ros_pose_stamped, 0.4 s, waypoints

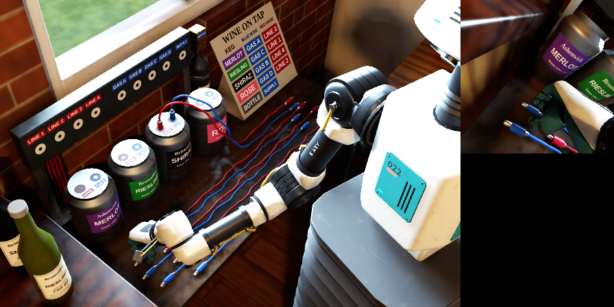R 401 -445 14, 6 2 -100, 32 -95 1, 25, tips 15 27 124, 21 67 126, 4 66 125, -13 68 122, -27 70 109. Base. Camera 608 303 1187, -38 -58 -72, -85 53 1
pose: {position: {x: 0.4013, y: -0.4453, z: 0.0145}, orientation: {x: -0.986, y: -0.161, z: -0.032, w: 0.003}}
gripper: {position: 0.0249}
thumb: {thumb_x: 0.0154, thumb_y: 0.0267, thumb_z: 0.1243}
index: {index_x: 0.0209, index_y: 0.0674, index_z: 0.1255}
middle: {middle_x: 0.0042, middle_y: 0.0658, middle_z: 0.1247}
ring: {ring_x: -0.0126, ring_y: 0.0679, ring_z: 0.1219}
little: {little_x: -0.0275, little_y: 0.0697, little_z: 0.1093}
base: {forward: 0.0000, left: 0.0000, turn_left: 0.000}

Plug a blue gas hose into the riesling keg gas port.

pose: {position: {x: 0.4010, y: -0.4451, z: 0.0113}, orientation: {x: -0.986, y: -0.161, z: -0.031, w: 0.003}}
gripper: {position: 0.0136}
thumb: {thumb_x: 0.0154, thumb_y: 0.0323, thumb_z: 0.1244}
index: {index_x: 0.0209, index_y: 0.0591, index_z: 0.1256}
middle: {middle_x: 0.0042, middle_y: 0.0601, middle_z: 0.1252}
ring: {ring_x: -0.0126, ring_y: 0.0591, ring_z: 0.1220}
little: {little_x: -0.0276, little_y: 0.0623, little_z: 0.1094}
base: {forward: 0.0001, left: 0.0001, turn_left: 0.000}
